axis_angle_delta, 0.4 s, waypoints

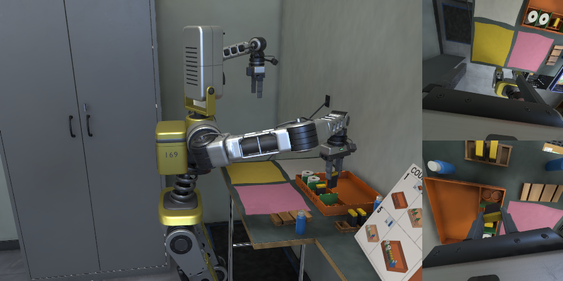R 518 -133 149, 0 0 -100, -91 -41 0, 36. L 310 258 388, 0 0 -100, 0 -100 0, 110. Base. Camera -30 -1273 674, 8 95 -31, 100 -9 -1

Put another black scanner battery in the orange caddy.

right position: 0.2 2.8 -0.2; rotation: 0.00 0.00 -1.00 15.9; gripper: 3.0
left position: 0.0 0.0 0.0
base: 0.0 0.0 0.0
